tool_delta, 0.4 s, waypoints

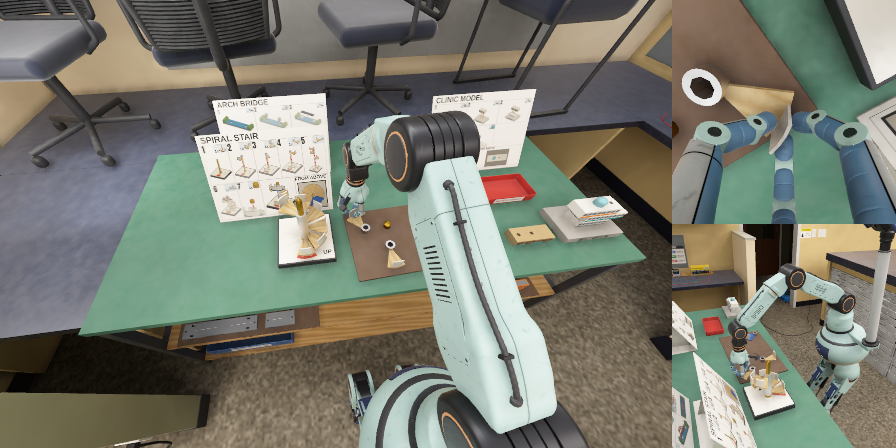R 60 686 549, 0 100 -1, -55 0 83, 14, tips 0 -16 147, 13 8 147, -12 7 147. Base. Camera 726, 0 81 58, 100 0 0

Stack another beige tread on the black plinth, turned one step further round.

R500500500500500500486t500507500i493496500m506496500
